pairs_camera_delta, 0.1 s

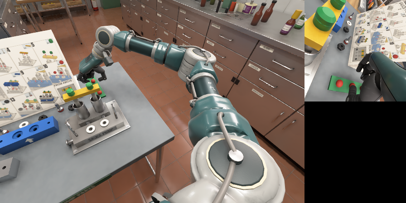R -259 -88 629, -5 57 82, -96 20 -19, 21, tips 17 22 106, 17 72 108, 6 44 74, -10 41 66, -21 39 59. Base. Head -47 49. Camera 1347, 0 -66 -75

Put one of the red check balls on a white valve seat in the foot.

position x=+0 y=+15 z=+16 grip=+1 thumb thumb_x=+0 thumb_y=+0 thumb_z=+0 index index_x=+0 index_y=+1 index_z=-1 middle middle_x=+0 middle_y=+0 middle_z=+0 ring ring_x=+0 ring_y=+0 ring_z=-1 little little_x=+0 little_y=+0 little_z=+0 | base forward=+0 left=+0 turn_left=+0.0
